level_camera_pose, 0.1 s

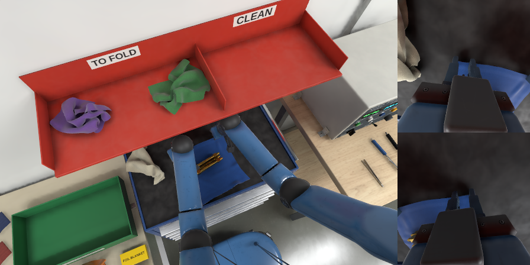R 70 972 468, -12 96 24, 90 0 43, 26. L -105 971 375, -14 96 24, 86 0 51, 26. Base. Camera 991, -2 90 44, 100 2 0
R517743367488596524590500543026 L474743344486596524586500551026 B500500500

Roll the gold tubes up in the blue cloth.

R517744367
